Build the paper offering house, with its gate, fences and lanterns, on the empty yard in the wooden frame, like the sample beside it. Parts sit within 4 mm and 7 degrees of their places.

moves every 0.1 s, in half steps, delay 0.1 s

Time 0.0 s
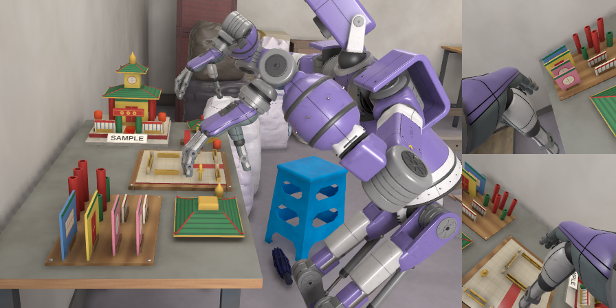C520 R484584597500600500402500478096t515488623i521606624m504606625r487607622e523566670 L501591472500600500598500522096t515512623i521394624m504394625r488393622e581584450

hold
R500496500 L500496500
R500486500e499494496 L500486500e498492502
R500472500e499484496 L500472500e497480505
R500460500e501470496 L500458500e499468504
R502450500500500502500e501462496 L500450500500500502500e497460505
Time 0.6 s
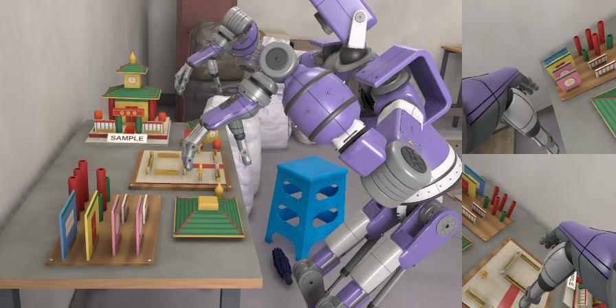C520 R484581597500600500402500478096t515488623i521606624m504606625r487607622e522564670 L501588472500600500598500522096t515512623i521394624m504394625r488393622e580582450

R502440500e499458492 L500440500e493456505
R500444500e501458494 L500444500e493456505
R500454500e504458497 L500454500e499458506
R500456500e506456499 L500456500e501458506
R500452500e508454499 L500452500e501454506
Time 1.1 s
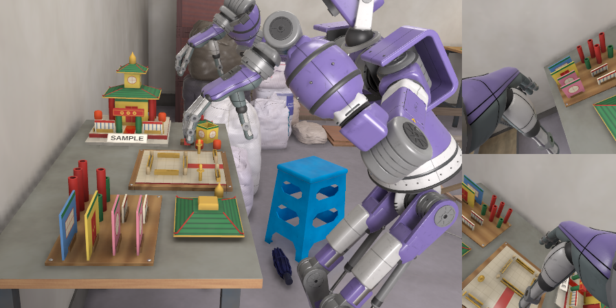C520 R484567597499600500402499478096t515488623i521606624m504606625r487607622e523554668 L501574472499600500598501522096t515512623i521394624m504394625r488393622e579571452

R500450500e508452501 L502450502e503452506
R500454500e510454500 L502454500498500500500e505454505
R500454500498500502500e513452502 L500454500e507452505
R502454500e513452502 L500454500e505454507
R502456502e512452500 L500454500500500502500e508454509
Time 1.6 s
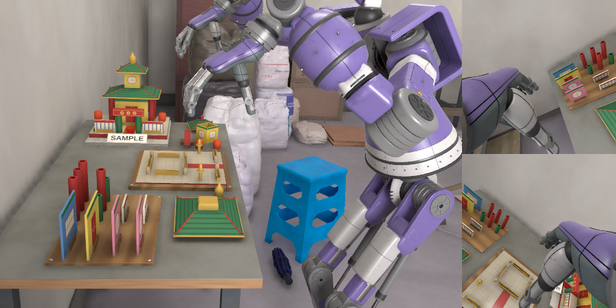C520 R484553597498600499402498478096t515488623i521606624m504606625r487607622e525542668 L501561472499600499598501522096t515512623i521394624m504394625r488393622e580559453

R500454500e514450497 L500454500e508454509
R500460500e516452499 L500462500e508456511
R500460500e518452499 L500462500e506454513
R500470500502500498500e520454498 L500468500500500498500e511456514
R498482498e522460498 L498482500e511464516
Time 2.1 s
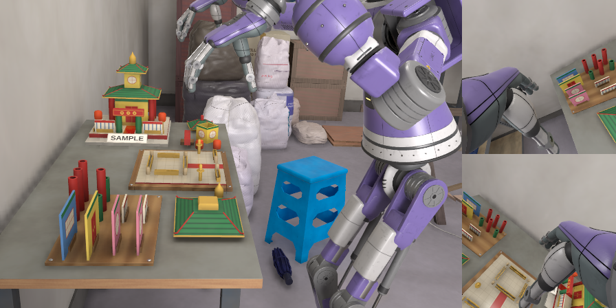C520 R484542597498600499402498478096t515488623i521606624m504606625r487607622e529529668 L501549472498600500598502522096t515512623i521394624m504394625r488393622e581548456

R496498499502500498500 L498500500501500496500e506484513
R496506501500500498500 L498508500
hold
hold
R502492500
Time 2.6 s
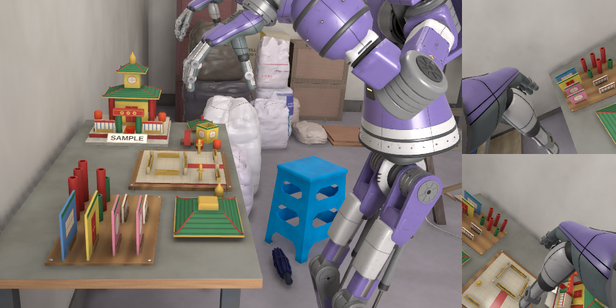C520 R483542597500600500402500478096t515488623i521606624m504606625r487607622e531524668 L500550472501600500598499522096t515512623i521394624m504394625r488393622e583544458

hold
R502498498
R503500495498500498500
R508504490491502494500
R515508483484502489500
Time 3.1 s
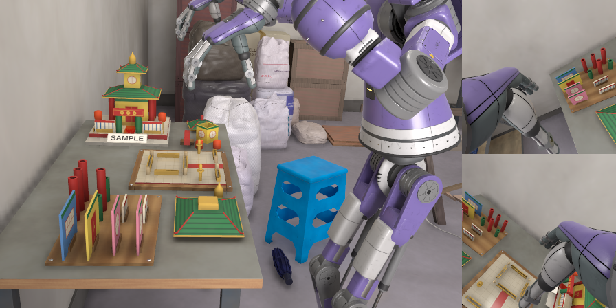C520 R484542597500600499402500478096t515488623i521606624m504606625r487607622e531524668 L500549472500600500598500522096t515512623i521394624m504394625r488393622e583543458

R520512474479504486500e505504507
R526516467472504479500e508502509
R534516461467506474500e508504511
R541514456461510466500e510508512 L500500500
R550510450456514459500e510508512
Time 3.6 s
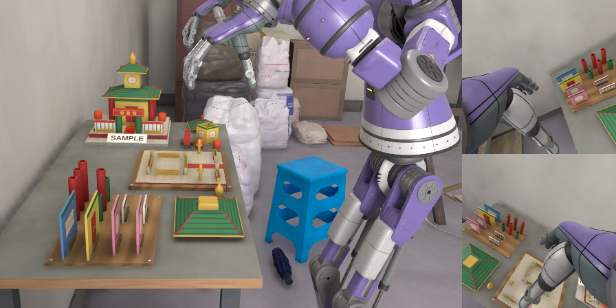C520 R490545589515597479403511480096t515488623i521606624m504606625r487607622e533526669 L501549472500600500598500522096t515512623i521394624m504394625r488393622e583543458

R553500448451518452500e515506516
R555496447447522443500e515510516
R555482447445528435500e517510517
R554472449446534425500e517510517
R548458453444538415500e520510519
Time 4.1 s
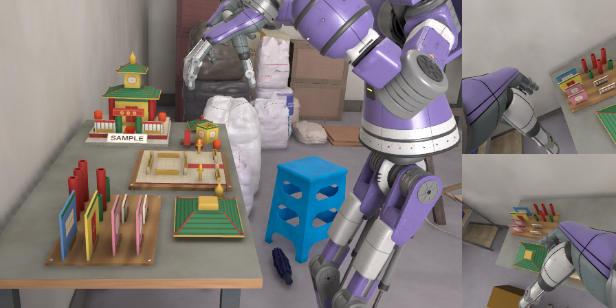C520 R506543573547557433416552485096t515488623i521606624m504606625r487607622e536528673 L501549472500600500598500522096t515512623i521394624m504394625r488393622e583543458

R536448461442542405500e522510520
R517440470444544396500e522510520
R497434482444548384500e524508522
R477436494447550378500e524506520
R456442506448550371500e526506520
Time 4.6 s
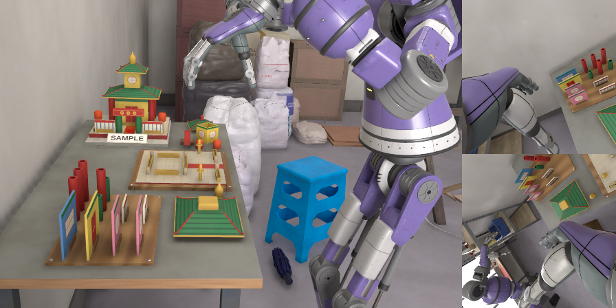C520 R511527563534483407470591473096t515488623i521606624m504606625r487607622e541530678 L500549472500600500598500522096t515512623i521394624m504394625r488393622e583543458

R438448519447548367500e524504518
R422460530447548367500e521502516
R412476541448546371500e519500515
R411482549445544378500e517496513
R413492557446544382500
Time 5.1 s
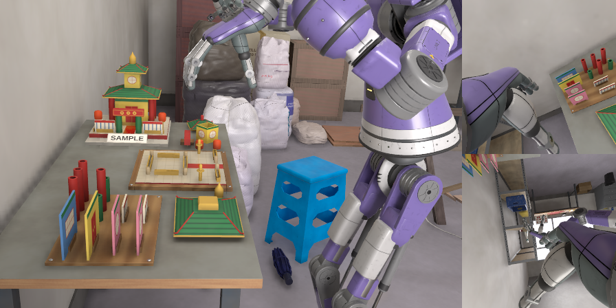C520 R489514571441454433547548426096t515488623i521606624m504606625r487607622e547531682 L501549472500600500598500522096t515512623i521394624m504394625r488393622e583543458

R419504558447542388500
R433504555449542398500
R447516552453540401500
R462524548456538404500e502492502
R478534545460538404500e500496500
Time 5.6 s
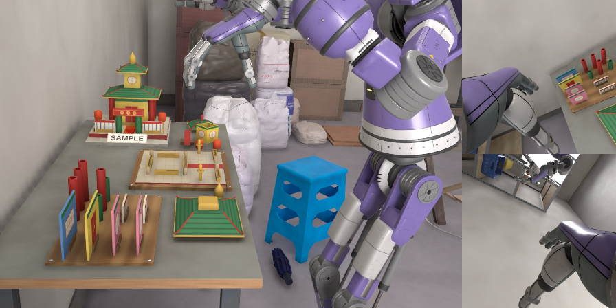C520 R470518587405513473522469407096t515488623i521606624m504606625r487607622e549529684 L500549472500600500598500522096t515512623i521394624m504394625r488393622e583543458

R497546539464538405500e498498498
R512548534471536410500e495494497
R526544530475536417500
R533540526480536426500
R535538526486538433500
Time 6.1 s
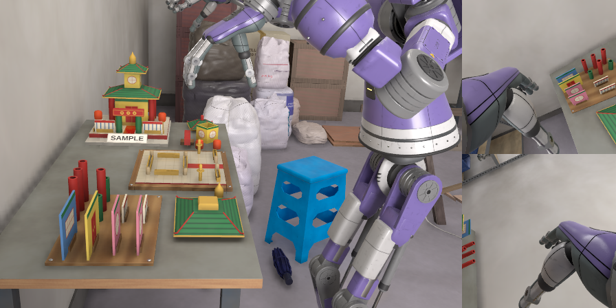C520 R473532597436576488457452424096t515488623i521606624m504606625r487607622e549527684 L501549472500600500598500522096t515512623i521394624m504394625r488393622e583543458

R536530528490538443500e486502490
R536524528493538450500e486504490
R536520528496536456500e486504490
R534512528497536462500e488498492
R532512529498534466500e490500492
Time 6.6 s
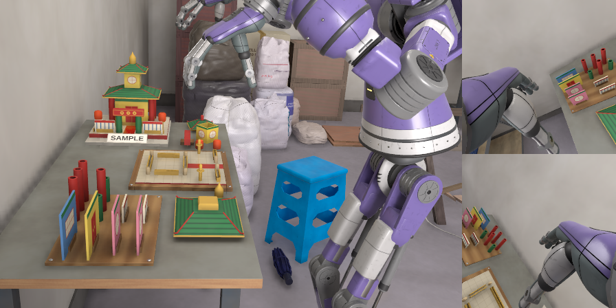C520 R483540604474596496418475448096t515488623i521606624m504606625r487607622e546527682 L500549472500600500598500522096t515512623i521394624m504394625r488393622e583543458

R527508526499530474500e493502495
R524506522500526478500e493502493
R522506520501524482500e493502493
R519502517501520484500
R515502514502516487500
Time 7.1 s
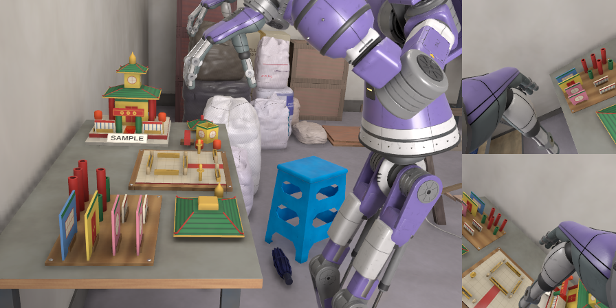C520 R491542610494600499405494471096t515488623i521606624m504606625r487607622e545527681 L501549472500600500598500522096t515512623i521394624m504394625r488393622e583543458

R512500510502512491500
R507500507501508496500
hold
R500500502
hold
hold
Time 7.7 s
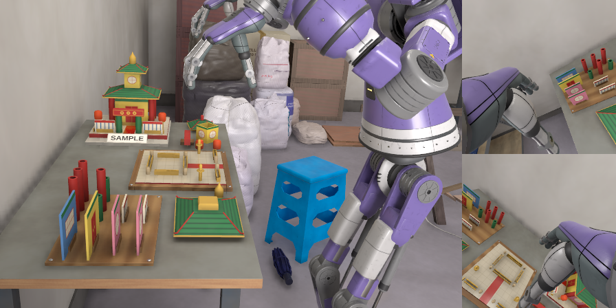C520 R493542612499600500402499478096t515488623i521606624m504606625r487607622e544527680 L501549472500600500598500522096t515512623i521394624m504394625r488393622e583543458

hold
E509500
E532502
E561503
E582504
R500500500500500498500 E583504
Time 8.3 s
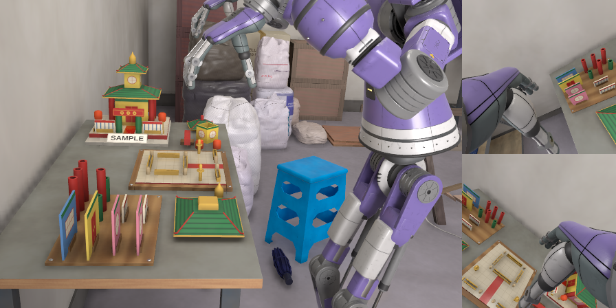C520 R493542612499600500402499478096t515488623i521606624m504606625r487607622e544527680 L501549472500600500598500522096t515512623i521394624m504394625r488393622e583543458

E562503
hold
hold
hold
hold
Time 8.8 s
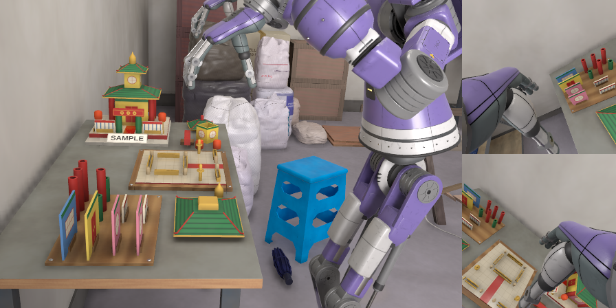C520 R493542612500600500402500478096t515488623i521606624m504606625r487607622e544527680 L501549472500600500598500522096t515512623i521394624m504394625r488393622e583543458

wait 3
B503499493
B510497477
B519494459
B526491443
B530490435
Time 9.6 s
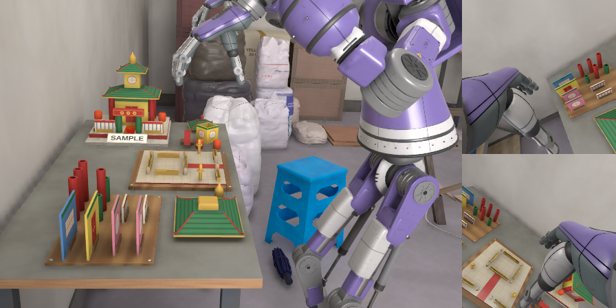C520 R493541619500600500401500484096t515488623i521606624m504606625r487607622e546527684 L492549479500600500599500516096t515512623i521394624m504394625r488393622e572543460

B531489432
B529490437
B524492447
B517495463
B507498483
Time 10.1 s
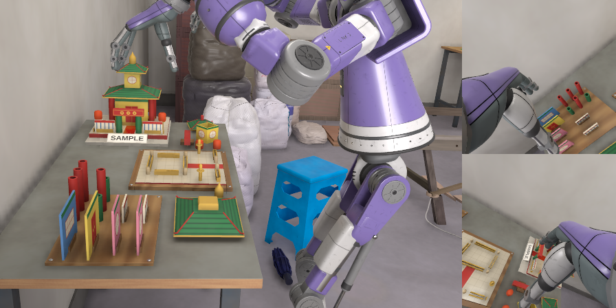C520 R489542647500600499400500506096t515488623i521606624m504606625r487607622e557527698 L457549510500600500600500494096t515512623i521394624m504394625r488393622e533543474

hold
hold
hold
hold
hold
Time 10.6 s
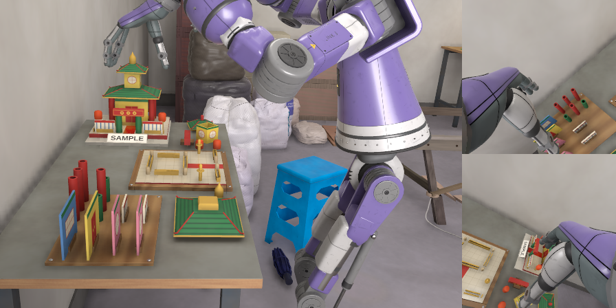C520 R490542650500600500400500509096t515488623i521606624m504606625r487607622e559527700 L455549514500600500600500491096t515512623i521394624m504394625r488393622e528543476

hold
hold
hold
hold
hold
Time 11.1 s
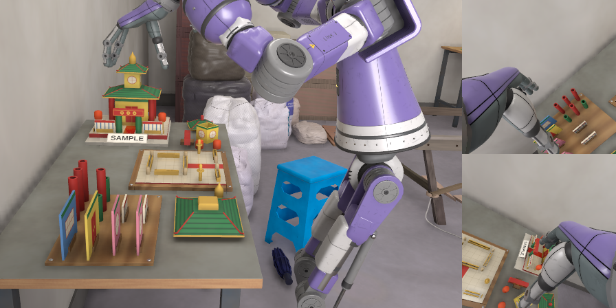C520 R490542650500600500400500509096t515488623i521606624m504606625r487607622e559527700 L454549514500600500600500491096t515512623i521394624m504394625r488393622e528543476

Lr500501500
Li501500500m501500500r500518501
Li502500500r500547490
Li502500500m502500500r502563461
Lr503544450
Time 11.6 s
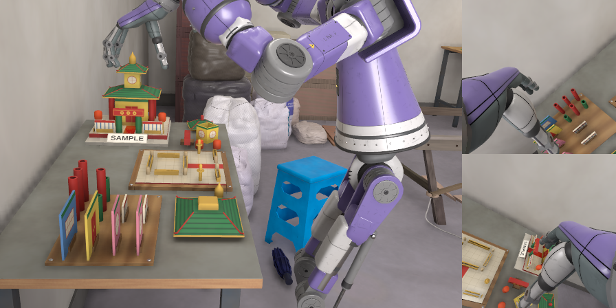C520 R490542650500600500400500509096t515488623i521606624m504606625r487607622e559527700 L454549514500600500600500491096t515512623i522395624m505394625r487428618e528543476

Lr502518457
Lr501502479
hold
L498502500t500498501i501505501m500502500
R496504504500494500500 L489512507500498500500t500493501i501511501m500508500
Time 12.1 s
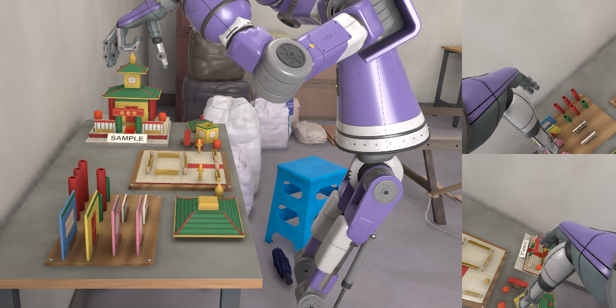C520 R490542650500600500400500509096t515488623i521606624m504606625r487607622e559527700 L454549514500600500600500491096t515512623i523395624m506394625r490460567e528543476

R491510511500488500500 L477528514t500489501i500514501m500512500
R482520522500478500500 L458550528500494500500t500487501i500512500m500512500
R474526528500472500500 L441568537500492500500t500488500i500511500m500512500
R471530533500466500500 L431580542500492500500t500488500i500511500m500512500
R471530535500464500500 L429582542500492502500t500488500i500512500m500512500
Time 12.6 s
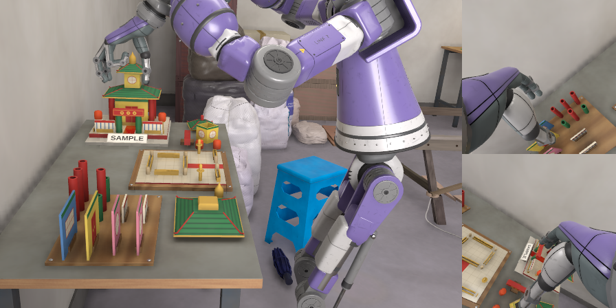C520 R486546655501600500400501492096t515488623i521606624m504606625r487607622e562528701 L444560520501600500600499495069t515496624i524414626m506411625r490460566e524547482

R471530535500464500500 L429582542500490502500t500488500i500512500m500512500
R471530535500464502500 L431580542500490502500t500489500i500507500m500512500
R471532535500464502500 L431580542498492502500t500490500i500506500m500505500
R471532535500464502500 L431580542498492502500t500498500m500505500
R471538533500466500500 L435586540500492502500t500497500m500503500
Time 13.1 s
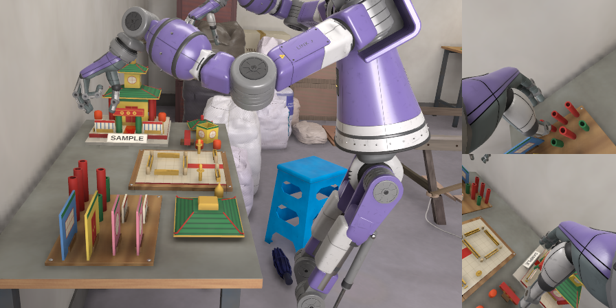C520 R478554664500600500408500461096t515488623i521606624m504606625r487607622e564530701 L427581531501600500600499503037t515479625i524428626m506426625r490460566e516553498

R473544531500468500500 L441594535500492502500i500502499
R482546522500478500500 L454600526500494502500t500491498i499505499m500504499r500500498
R491542511500488502500 L468602519500496502500t500499500i500501500m500501500r500500499
R498526502 L483586510i500498500
L492564505500498502500t500503501r500500501
